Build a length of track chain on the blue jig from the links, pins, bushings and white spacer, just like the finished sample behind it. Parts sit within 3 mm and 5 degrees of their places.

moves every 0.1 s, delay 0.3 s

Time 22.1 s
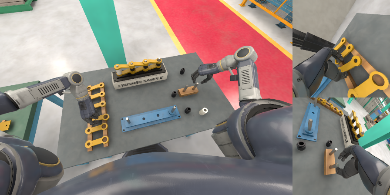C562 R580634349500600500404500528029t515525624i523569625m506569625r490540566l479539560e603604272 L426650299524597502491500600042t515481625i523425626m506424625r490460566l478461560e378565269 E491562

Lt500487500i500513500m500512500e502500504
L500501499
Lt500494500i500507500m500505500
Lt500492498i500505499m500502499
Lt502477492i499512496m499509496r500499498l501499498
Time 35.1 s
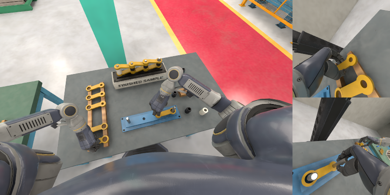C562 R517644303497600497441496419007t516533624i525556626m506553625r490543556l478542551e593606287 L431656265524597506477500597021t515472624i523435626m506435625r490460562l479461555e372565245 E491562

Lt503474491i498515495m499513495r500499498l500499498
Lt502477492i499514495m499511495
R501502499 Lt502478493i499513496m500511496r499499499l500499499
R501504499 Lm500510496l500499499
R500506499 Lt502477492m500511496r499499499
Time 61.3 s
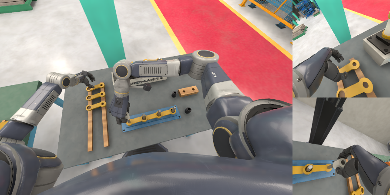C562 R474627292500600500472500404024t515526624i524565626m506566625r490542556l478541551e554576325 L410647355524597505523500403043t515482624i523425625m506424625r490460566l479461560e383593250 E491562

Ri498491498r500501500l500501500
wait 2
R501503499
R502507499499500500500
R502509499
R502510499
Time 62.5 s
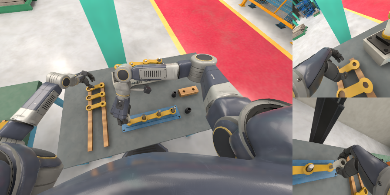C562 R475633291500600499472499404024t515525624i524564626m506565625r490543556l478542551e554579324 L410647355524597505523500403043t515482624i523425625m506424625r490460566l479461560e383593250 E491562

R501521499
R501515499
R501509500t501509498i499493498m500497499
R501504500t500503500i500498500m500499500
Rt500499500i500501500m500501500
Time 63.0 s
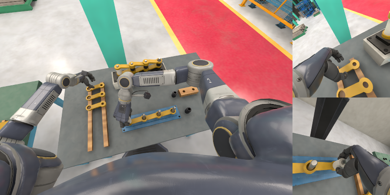C562 R475645291500600499472499404024t515525624i524564626m506565625r490543556l478542551e554584322 L410647355524597505523500403043t515482624i523425625m506424625r490460566l479461560e383593250 E491562

Rt500498500i500502500m500502500
Rt500497500i499503500m500503500
R501500499t500496500i499504500m500504500
R501499499t500490500i499514499m500510500r500498503l501498502
R501494498t500493500i500511499r500497504l500499503
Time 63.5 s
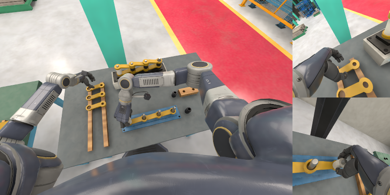C562 R475647292500600499472499404028t515524624i524567626m506568625r490543556l478542551e554586322 L410647355524597505523500403043t515482624i523425625m506424625r490460566l479461560e383593250 E491562

R501486499i501507499r500500505l501498505
R502474499i501501500r500499503l500499503e500486506
R503464501i500499500r500500502e502480508
R509464505r500500502l500500502e508482506
R518470510r500500502
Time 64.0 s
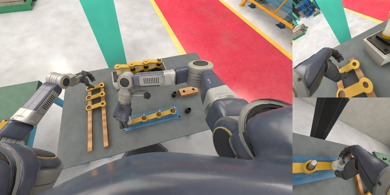C562 R475643292500600499472499404048t515515624i524579625m506578625r490541561l478540555e554585322 L410647355524597505523500403043t515482624i523425625m506424625r490460566l479461560e383593250 E491562

R530484517r500500502
R541497524r500500502l501500502e536495495
R547505529r500500502
R549508531
R550509531e537499486
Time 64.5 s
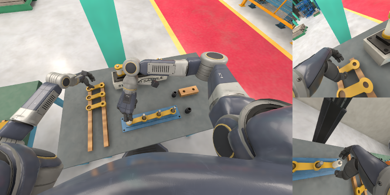C562 R484629298500600499472499404048t515515624i523578626m506578625r490541564l478540558e562577324 L410647355524597505523500403043t515482624i523425625m506424625r490460566l479461560e383593250 E491562

R550509532501500499500e532495487
R550508532e529496486
R550508531e525497486
R550509531e521495488
R549509531e517494490
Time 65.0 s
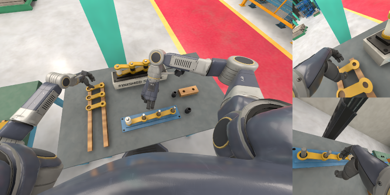C562 R511633315500600499472499404048t515515624i523578626m506578625r490541566l479540559e584576317 L410646355524597505523500403043t515482624i523425625m506424625r490460566l479461560e383593250 E491562

R548508531e512497492
R545508529e509496494
R537511523e504498497
R526514516e500501499
R514514508
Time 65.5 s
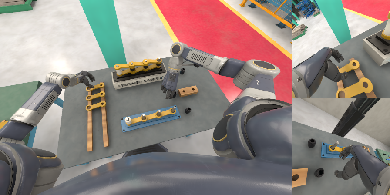C562 R537638333500600499472499404048t515515624i523578625m506578625r490541566l479540559e595574310 L410646355524597505523500403043t515482624i523425625m506424625r490460566l479461560e383593250 E491562

R505512503
R500507499501500500500
R500503498
R501500499
hold
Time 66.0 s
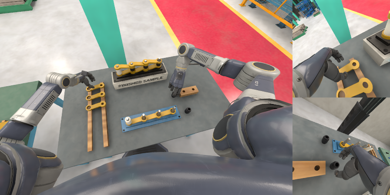C562 R547645339500600499472499404048t515515624i523578625m506578625r490541566l479540559e596575309 L410647355524597505523500403043t515482624i523425625m506424625r490460566l479461560e383593250 E491562

hold
hold
R499499499
hold
R499499499
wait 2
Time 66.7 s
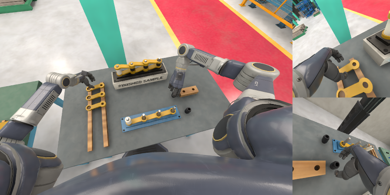C562 R547645339500600500472500404048t515515624i523578625m506578625r490541566l479540559e596575309 L410647355524597505523500403043t515482624i523425625m506424625r490460566l479461560e383593250 E491562

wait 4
R501505499
R501512499
R500518498
R500521498
R501517499
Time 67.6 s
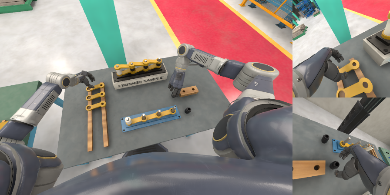C562 R547646339500600500472500404048t515515624i523578625m506578625r490541566l479540559e596576309 L410647355524597505523500403043t515482624i523425625m506424625r490460566l479461560e383593250 E491562

R500511499t500504500i500496500m500496500
R500505499t500505500i500495500m500495500
Rt500505500i500495500m500495500
Rt500505500i500495500m500495500
Rt500504500i500495500m500495500
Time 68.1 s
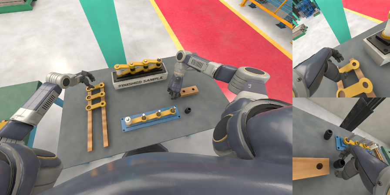C562 R547655339500600500472500404046t515516625i523577626m506577625r490541566l479540559e593581308 L410647355524597505523500403043t515482624i523425625m506424625r490460566l479461560e383593250 E491562

Rt500504500i500495500m500495500
Rt500505500i500494500m500495500
Rt500505500i500495500m500495500
Rt500501500i500494500m500498500
Rt500504499i500498499m500498499
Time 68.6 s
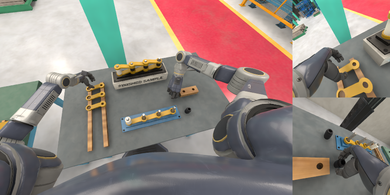C562 R547656339500600500472500404031t515523625i523569626m506569625r490541566l479540559e593581308 L410647355524597505523500403043t515482624i523425625m506424625r490460566l479461560e383593250 E491562

Rt501509497i499497498m500497498r500500498l500500498
Rt501514497i499496498m500495498r500500497
R500498499l501500497e499496503
R500493499t501511498i499494499r500500497
R499487497r500500497l501501498
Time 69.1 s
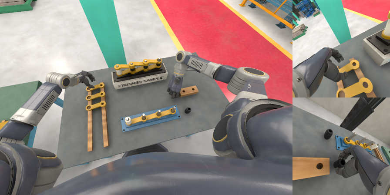C562 R547656339500600500472500404026t515524624i524566625m506566625r490541565l479540559e593581308 L410647355524597505523500403043t515482624i523425625m506424625r490460566l479461560e383593250 E491562

R493478493l500500498
R485471487r500500497l500500498
R474470478e503491501
R465473469r500501497l500501498e500493503
R460475465e496496505
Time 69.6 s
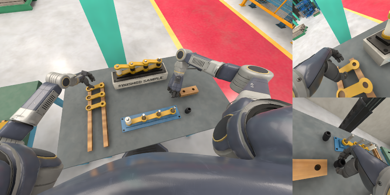C562 R546650338500600500472500404025t515526624i523566626m506566625r490541561l479540555e595578308 L410646355524597505523500403043t515482624i523425625m506424625r490460566l479461560e383593250 E491562

R459476465e492498507
R459476465r499501499l500501499e488498510
R459475465e484497513
R459475465e480496515
R460475465e476496516
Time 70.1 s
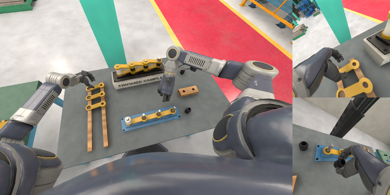C562 R527636323501600500472501404025t515526624i523566626m506566625r490541557l479541552e594575310 L410646355524597505523500403043t515482624i523425625m506424625r490460566l479461560e383593250 E491562

R463477467e474497515
R466480471e474496514
R474489477e477498511
R483498484e483500507
R491505491e492505502
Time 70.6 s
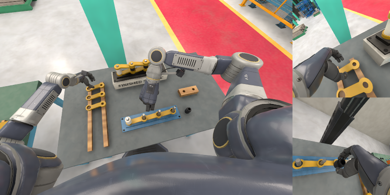C562 R505623304501600500472500404025t515526624i523566626m506566625r490542557l478542552e583572318 L410646355524597505523500403043t515482624i523425625m506424625r490460566l479461560e383593250 E491562

R498509496e497506499
R501507498
R501502499
hold
hold
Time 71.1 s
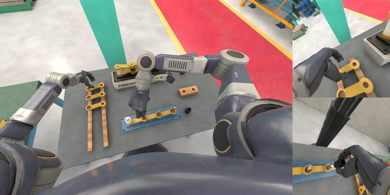C562 R496623297501600500472500404025t515526624i523566626m506566625r490542557l478542552e576573321 L410647355524597505523500403043t515482624i523425625m506424625r490460566l479461560e383593250 E491562

hold
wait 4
R502499499
hold
hold
R501500499
